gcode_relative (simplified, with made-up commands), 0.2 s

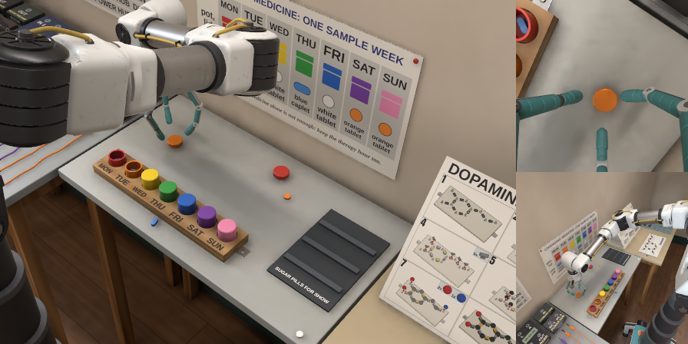R 559 22 853, 0 0 -100, 99 -17 0, 56, tips 0 -34 199, 30 17 199, -29 17 200. Base. Camera -352 -719 1805, 64 36 -68, 51 -86 2

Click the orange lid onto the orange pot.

G91 G1 X0.1 Y-0.5 Z-7.3 A0.0 B0.0 C0.0 S55.9
